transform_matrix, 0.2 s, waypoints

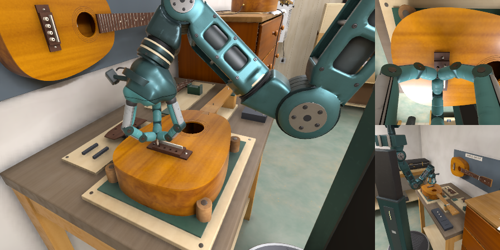R 412 -176 104, -1 0 -100, -96 -28 1, 3, tips 0 -10 136, 9 5 136, -8 5 136. Base. Camera 457 192 343, -25 -83 -50, -95 30 -2
matrix: 0.277 -0.961 -0.007 0.412 -0.961 -0.277 0.002 -0.176 -0.004 0.006 -1.000 0.104; gripper: 0.003; thumb: 0.000 -0.010 0.136; index: 0.009 0.005 0.136; middle: -0.008 0.005 0.136
base: 0.000 0.000 0.000

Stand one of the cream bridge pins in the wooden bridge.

matrix: 0.277 -0.961 -0.023 0.410 -0.961 -0.277 -0.008 -0.176 0.001 0.024 -1.000 0.103; gripper: 0.000; thumb: 0.000 -0.008 0.134; index: 0.005 0.002 0.132; middle: -0.004 0.002 0.132
